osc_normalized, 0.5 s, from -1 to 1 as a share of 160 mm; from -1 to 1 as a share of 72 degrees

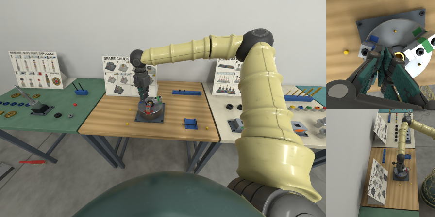R 697 -48 988, 0 0 -100, -71 -71 0, 4. Base. Head -15 45. Camera 129 -22 1427, 68 -18 -71, -26 -97 0

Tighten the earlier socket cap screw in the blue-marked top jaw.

[0.000, -0.001, 0.003, 0.000, 0.001, 0.147, 0.67, 0.000, 0.000, 0.000, 0.000, 0.000]
